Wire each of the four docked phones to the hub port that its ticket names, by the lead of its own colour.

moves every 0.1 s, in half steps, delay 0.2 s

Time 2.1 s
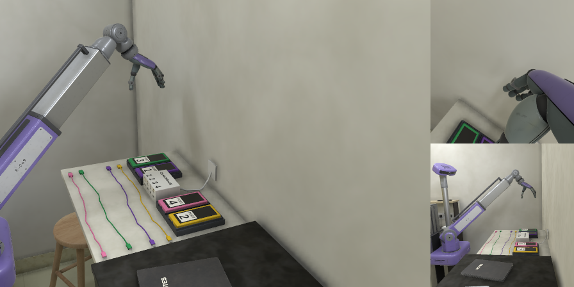C524 R439617651500600500590500544093t515490622i521603619m504605623r487605619l472601598e404582619

R500498498
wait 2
R499498496e500500500
hold
Re500500500
hold
Re500498500
R498500498e500500500
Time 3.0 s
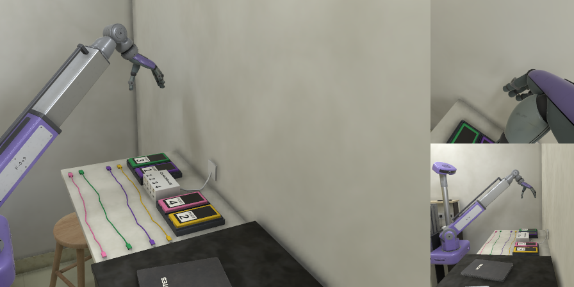C524 R439617651500600500590500544093t515490622i521603619m504605623r487605619l472601598e403582619

Re498498500
Re500500500
Re500498500
Re500498500
Re500498498
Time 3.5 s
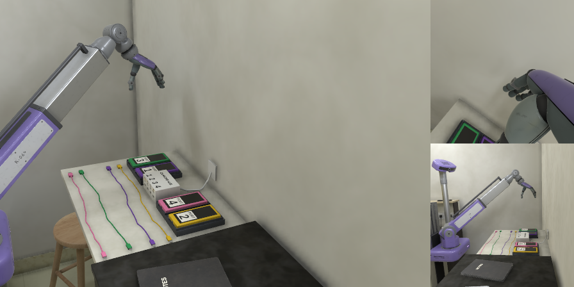C524 R439617651500600500590500544093t515490622i521603619m504605623r487605619l472601598e403581619

R501500496e498498500
Re500498500
Re496494499
Re498496500
Re496494499
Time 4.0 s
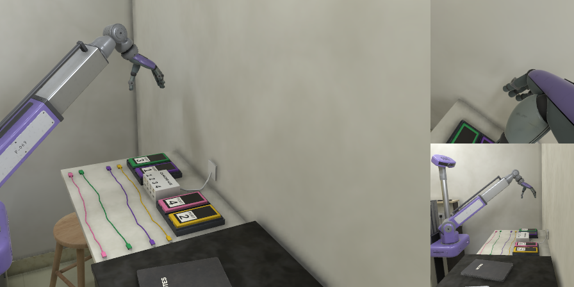C524 R439617651500600500590500544093t515490622i521603619m504605623r487605619l472601598e403581619

Re498496500
Re498496500
Re498496500
Re496494499
Re498494498
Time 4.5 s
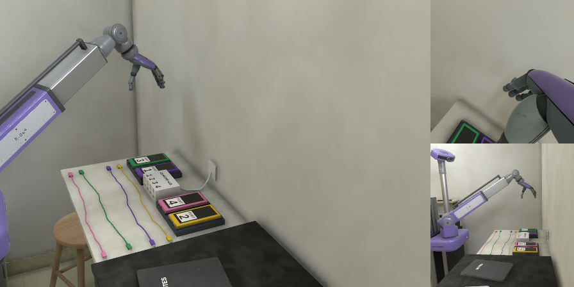C524 R439617651500600500590500544093t515490622i521603619m504605623r487605619l472601598e402579618

Re498494498
Re498496500
Re498494500
Re498494500
Re498494500
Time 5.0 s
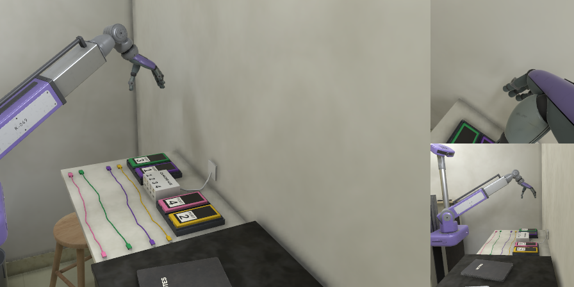C524 R439617651500600500590500544093t515490622i521603619m504605623r487605619l472601598e402578617

Re498494498
Re498494500
Re498494500
Re498492500
Re498494500
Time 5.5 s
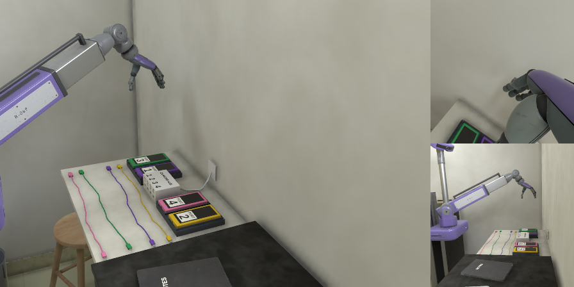C524 R439617651500600500590500544093t515490622i521603619m504605623r487605619l472601598e402577617

R498496498e498492500
Re498494500
Re498494500
Re500496498
Re500494498
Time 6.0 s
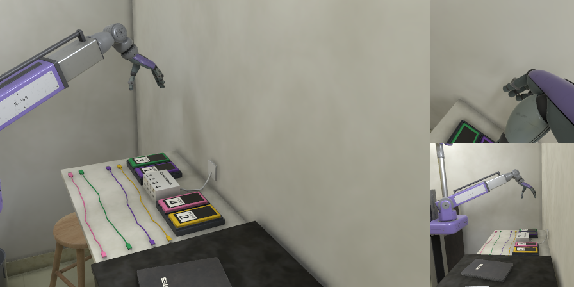C524 R439617651500600500590500544093t515490622i521603619m504605623r487605619l472601598e401575616

Re498494498
Re500496500
hold
Re498494498
R501496496e500496500
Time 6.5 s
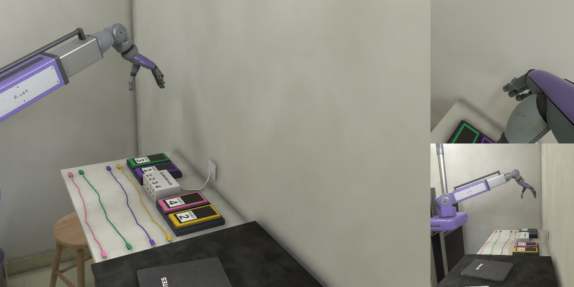C524 R439617651500600500590500544093t515490622i521603619m504605623r487605619l472601598e401574616

hold
hold
hold
hold
R498496498
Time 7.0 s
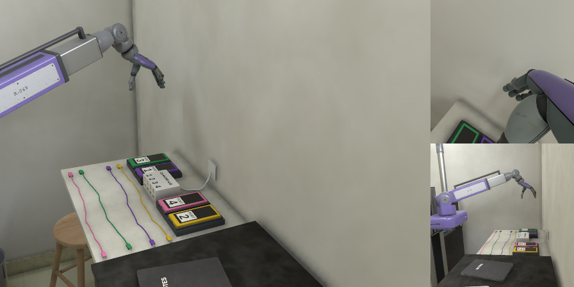C524 R439617651500600500590500544093t515490622i521603619m504605623r487605619l472601598e401574616

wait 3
B498497500
B493487500
B487473500
B480460500
B476452500
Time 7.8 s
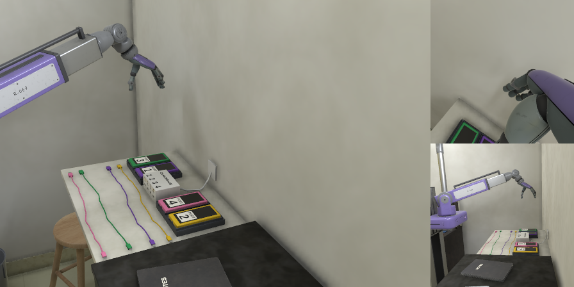C524 R439617650500600499590500544093t515490622i521603619m504605623r487605619l472601598e401573614

B475450500
B476452500
B479459499
B485469499
B492484500
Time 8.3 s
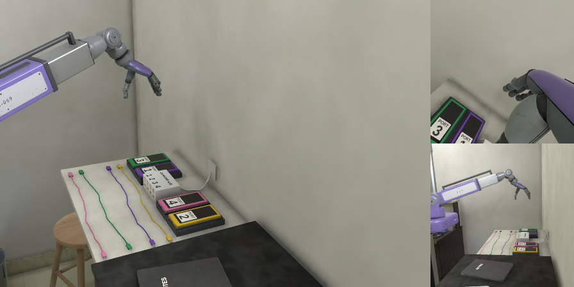C524 R439617622500600500590500544093t515490622i521603619m504605623r487605619l472601598e401573587

hold
hold
hold
hold
hold
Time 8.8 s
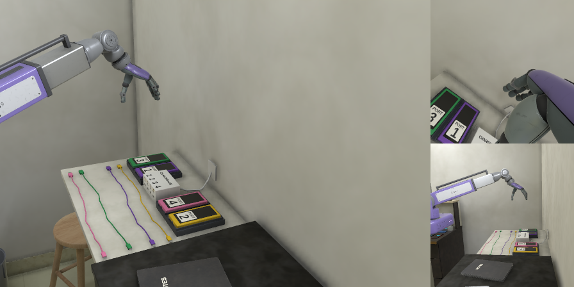C524 R439617613500600500590500544093t515490622i521603619m504605623r487605619l472601598e400573578

Rm500499500
Ri498500500m500485501r500493502l500498501
Ri496500500m500461494r500464501l501481507
Ri495500500m501442477r501441485l504457503
Rm502447465r503438464l509439482
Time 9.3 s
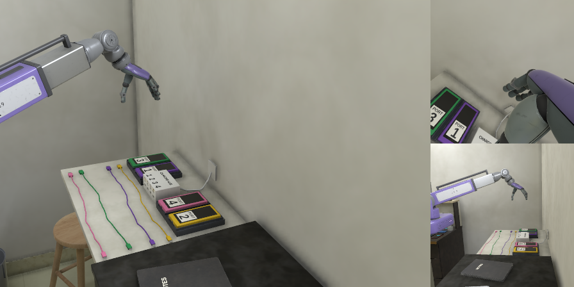C524 R439617613500600500590500544093t515490622i521603619m504604623r487605619l472601598e400573578

Rm502468470r505459461l509450468
Ri499500500r503483471
Rm501497493r501497489l503492483
Rr500499495l502498494
R496502497500504500500t500504500i500497501r500499497l501499497
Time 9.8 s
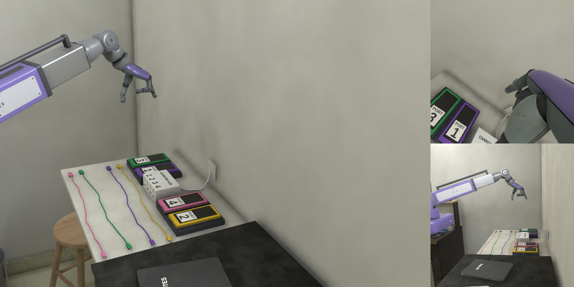C524 R439617613500600500590500544065t515490622i516603619m506537590r491533584l480535578e401573578

R494510499500512502500t500508500i500494502r500499497
R488520502500522502500t500510500i499491503
R483530503499530504500t500511500i499490503
R479536505499536504500t500510496i499489497
R479540505499538506500t500512489i500489491
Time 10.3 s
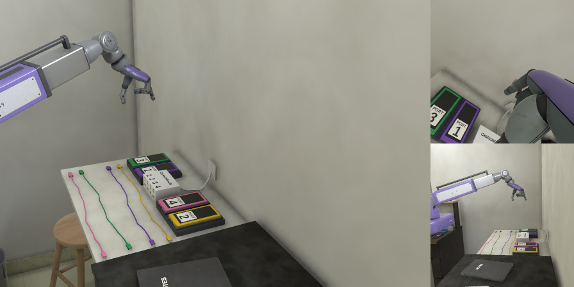C524 R438619613499600500592501539057t515495622i516599620m506537587r491532579l481532571e399575580

R479540505499540506500t500510487i501489485
R479538505499540506500t501509488i502490486
R479540505499540506500t501508492i502490491
R479538505499540506500t501509495i501490497
R479540503499540504500t501510496
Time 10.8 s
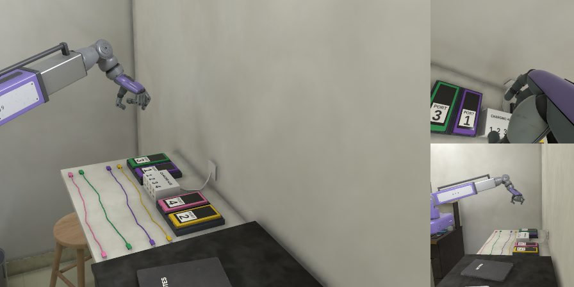C524 R432630615494600500600506504030t516514610i516580609m506537587r491532579l481532571e394583589

R477538504501540504500t501509498i500495500
R477540504501540506500t501504499i501495500
R479540503501538506500t500503500
R479540503501538506500t500501500
R479538505503538505500
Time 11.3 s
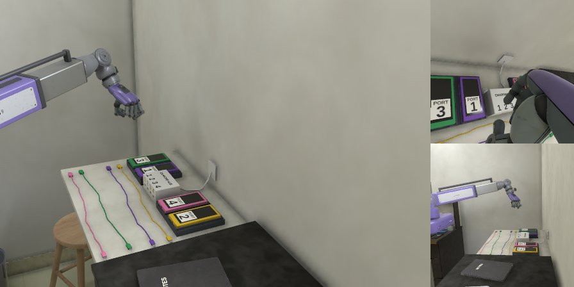C524 R427639616491600503596510472012t517526604i517570606m507537587r491532579l481532571e391591598

R479538505503540505500t500500499i500497498m500499499r500499498l501500499
R477540502503540505500t501500500i500500499m499500500r500500499l501500500
R477540502503540505500t500501500
R477538504503540505500i500502501m500500501
R479538505503540505500
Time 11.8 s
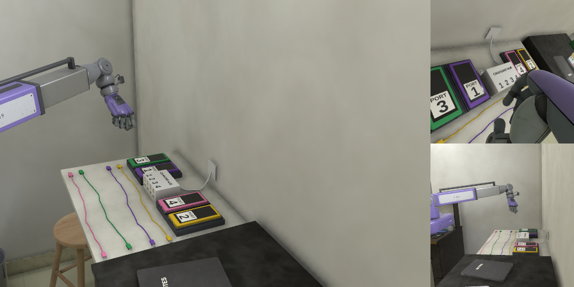C524 R421651618489599510577515439008t517527603i518566604m506536586r491531578l482532570e391599605

R479538505503538505500
R479536503504534503500
R482530501504530503500
R488518500504520503500
hold
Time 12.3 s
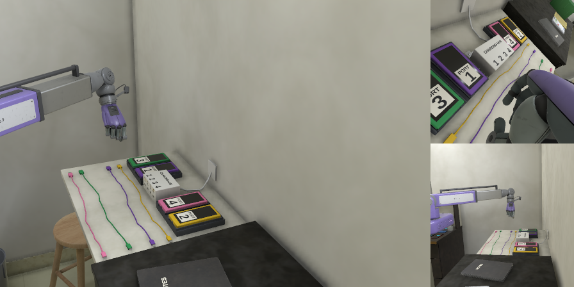C524 R416661620490598516554519418008t517529604i518567605m506536587r491532578l482532570e391607610

hold
R501498496500500500500
hold
R498500498500498500500
R496506501500492500500
R491514505498486500500
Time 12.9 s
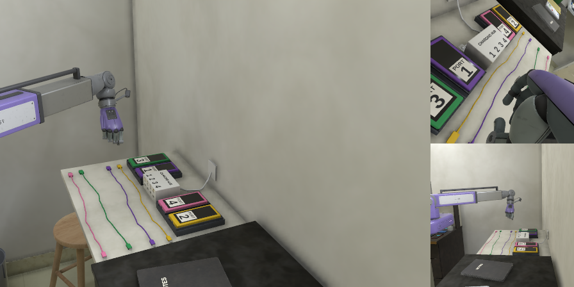C524 R414664620491598519544521413008t517529604i518567605m506536587r491532578l482532570e392609611

R484524510498478500500
R477532515498470498500
R475538516498466498500
R475540516498464498500
R475540516498464498500
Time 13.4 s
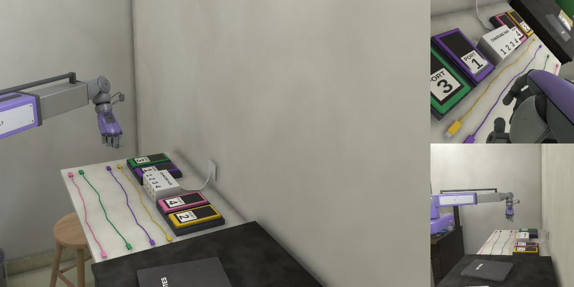C524 R411669623489598516556519420008t517529604i518567605m506536587r491532578l482532570e387614612

R473540516499462496500
R473542516498462498500
R475540516498464498500
R475538516498466498500
R478534513501470496500
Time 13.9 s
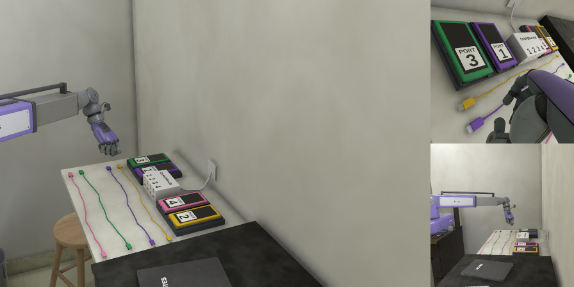C524 R404682627487599509582516444008t517529604i518567605m506536587r491532578l482532570e377623612

R482526509500476498500
R487518506500482498500
hold
hold
R500498498
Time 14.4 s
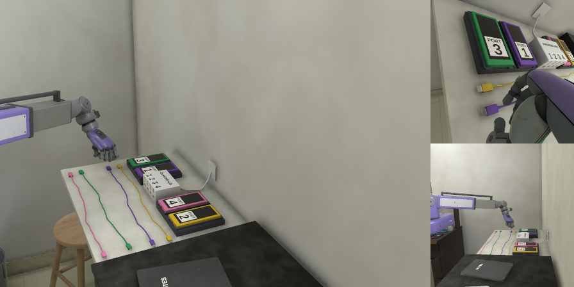C524 R399689631487599505592514464008t517529604i518567605m506536587r491532578l482532570e371631611

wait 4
R501496496
hold
hold
hold
R500498498500492500500
R503500496500484500500
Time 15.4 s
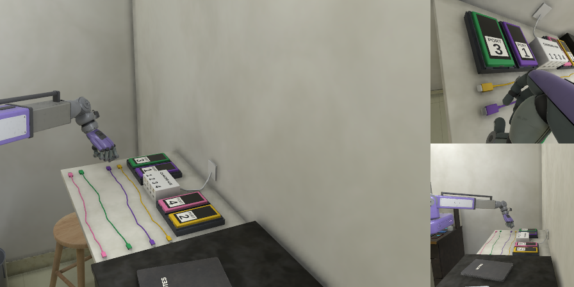C524 R399689630487599505592514464008t517529604i518567605m506536587r491532578l482532570e370631611

R505502495500476500500
R507504495500470500500
R507504495500464500500
R507506495502462500500
R507506495502462500500
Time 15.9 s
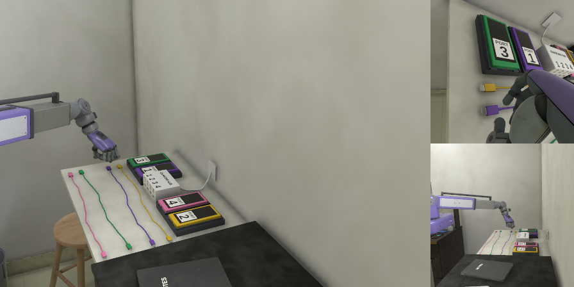C524 R400690630487599503597514478008t517529604i518567605m506536587r491532578l482532570e371632607

R507504493500462500500
R507504493500462500500
R507506493500462500500
R505506495502462500500
R505508495502462500500
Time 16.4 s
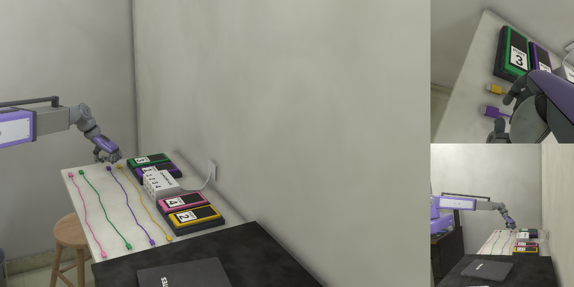C524 R402691629486599498598514512008t517529604i518567605m506536587r491532578l482532570e373633600

R507510495502464500500
R507512495500470500500
R503516496500480500500
R501522496500490500500
R501516496
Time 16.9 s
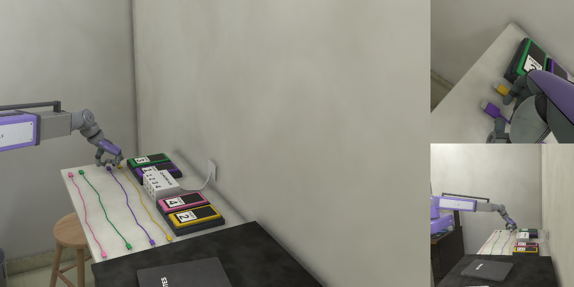C524 R404694628487599494590514542008t517529604i518567605m506536587r491532578l482532570e376635593

R501506496500498500500
R500498498
hold
Ri499500500
R500500498
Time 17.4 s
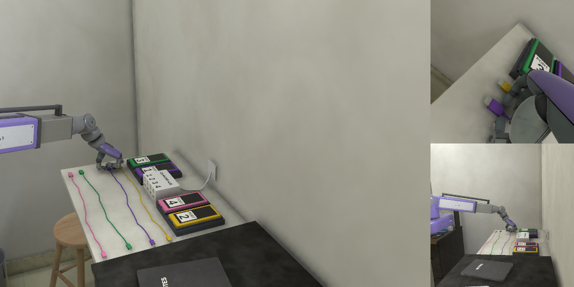C524 R404697628488599493587514547008t517529604i518567605m506536587r491532578l482532570e377638592

hold
R500502498
R500504498
R500498498
hold
Ri499501501
hold
Ri499501501
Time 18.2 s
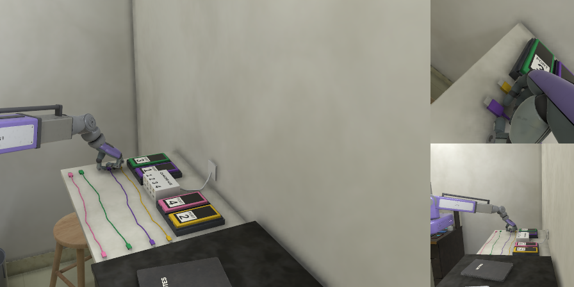C524 R404698628488599493587514547008t517529604i518567605m506536587r491532578l482532570e377638592

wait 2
R498504500
R498510500
R498514502i499502501
R498516502
R495520503i499503503
R493522503t500501500i499502503
R494522501t500505500i500499503
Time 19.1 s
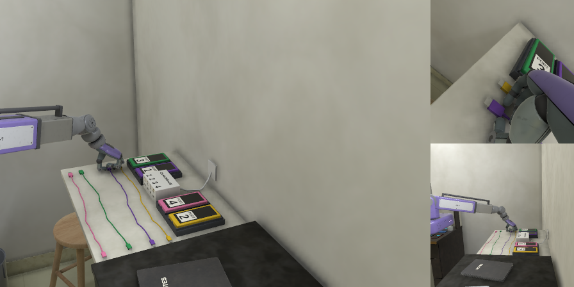C524 R404698628488599494587513547007t517529604i518565602m506536587r491532578l482532570e377639593

Ri500499503
Rt500504500i499499504
R496518499t500501501i499504505
Rt501503499i499501503m500500498r500499498l501500499
Rt501507497i500497501m500498496r500499496l501499497
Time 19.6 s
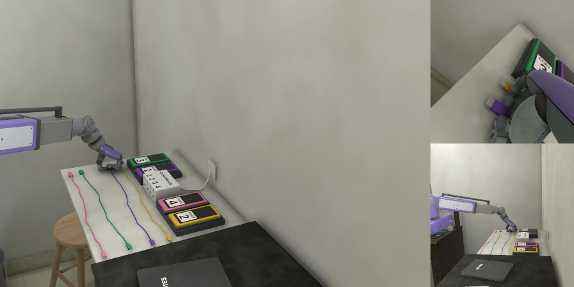C524 R404699629489599494587513547001t517532603i519561600m506536587r491532578l482532570e377640593

Rt502509496i501494500m500498496l502499496
Rm500498496r500499496l502499496
Rt501510496i501493500m500498496r500499496l502500496
Rm500498496r500499496l501499496
R498518500m500499496r500499496l501499496
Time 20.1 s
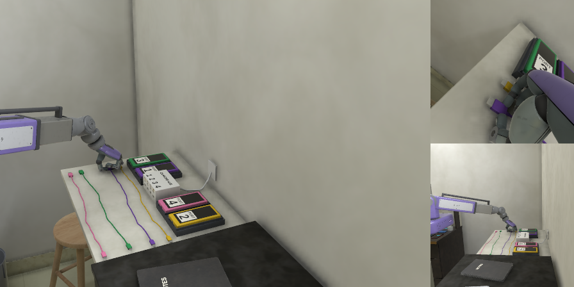C524 R404699629488599494587513547000t517535603i519560600m506534583r492531575l483531566e377640593

Rm500499496r500499496l501499496
R498520500i501492499m500499496r500499496
Rm500499496r500499496l500500498
Rm500499496r500499496l500501498
hold
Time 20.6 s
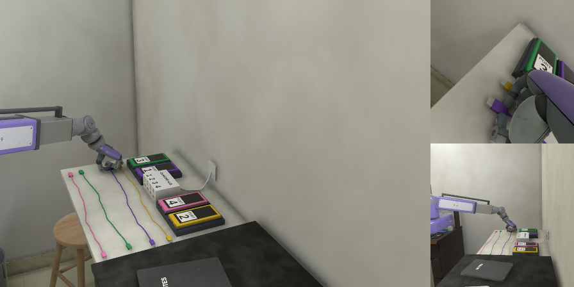C524 R404699629488599494587513547000t517535603i519560600m507532577r492529570l484530560e377640593

Rm500500497r500500496l500501499
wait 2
R498506500t501511494i501490498m500501498r500500497l501500500
R498494500t502512494
R498480498t502512493i502489497m500501498
R499466496500500500500i502489495
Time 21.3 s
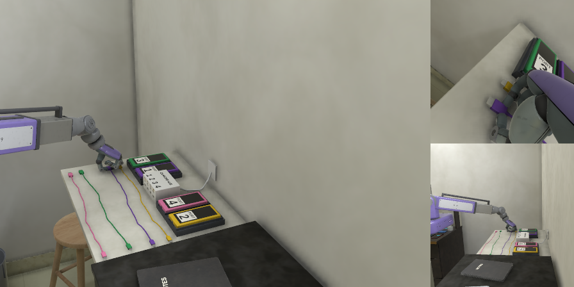C524 R404699629488599494587513547000t517535603i519560600m507532572r492528565l483531557e377640593

R503458492500506500500
R506458485500514500500
R514466478502524500500
R517476468502532500500
R520482465500538500500
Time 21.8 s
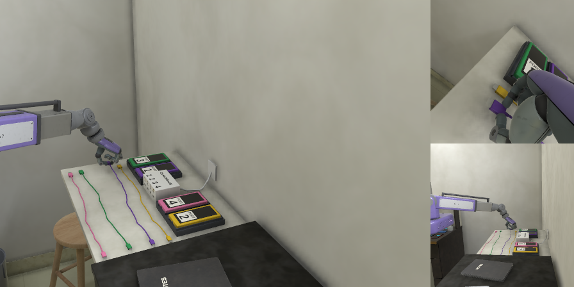C524 R404691628488599494589514543000t517535604i519560603m507533570r492528564l483531557e377633593

R520482465500540500500
R520484465500540500500
R520484465500540500500i502488493
R520486465500538500500
R520488463500538498500
